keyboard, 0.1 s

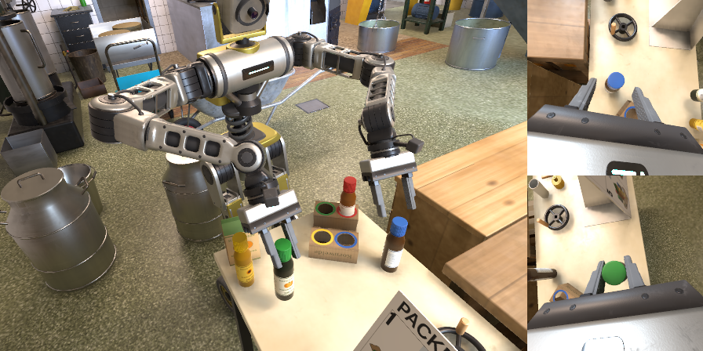R 9 505 417, 28 82 -49, -87 0 -50, 32. L 268 514 551, 16 82 -55, -96 0 -27, 64. Base. Camera 696, -4 59 81, 100 7 0

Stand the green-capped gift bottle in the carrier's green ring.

R> d5 r3 w20 q3 x32
